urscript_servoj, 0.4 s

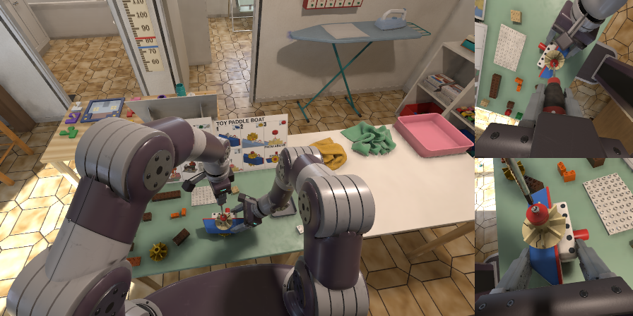R joints 7 36 71 67 88 42 7, 384 -76 70, 12 66 -74, 99 -17 1, 69. L joints -34 17 28 94 -1 41 -44, 381 -27 281, 0 1 -100, -98 -20 0, 30. Torso joints 770. Base. Camera 19 -16 901, 63 -12 -77, -19 -98 0
servoj([0.1138, 0.6287, 1.2396, 1.1732, 1.5330, 0.7366, 0.1273]) # right
rq_move(67) # right
servoj([-0.5958, 0.3034, 0.4957, 1.6422, -0.0093, 0.7070, -0.7627]) # left
rq_move(173) # left
set_torso([0.770])
set_base([0.000, 0.000, 0.0000])

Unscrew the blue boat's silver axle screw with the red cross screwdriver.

servoj([0.1145, 0.6293, 1.2396, 1.1730, 1.5331, 0.7378, 0.1270]) # right
rq_move(95) # right
servoj([-0.5928, 0.3067, 0.4933, 1.6399, -0.0118, 0.6986, -1.6821]) # left
rq_move(199) # left
set_base([0.000, 0.000, 0.0001])
